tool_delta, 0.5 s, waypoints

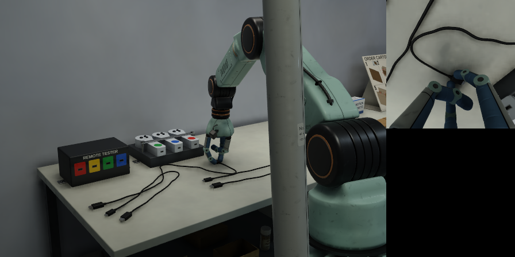R 93 509 1335, 0 100 -1, -67 0 74, 24, tips 0 28 102, 13 8 147, -13 8 146. Base. Camera 525, 0 29 96, 100 -1 0

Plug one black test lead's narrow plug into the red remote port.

R500500500500500500484t500500501i494496500m506496499 B500500500
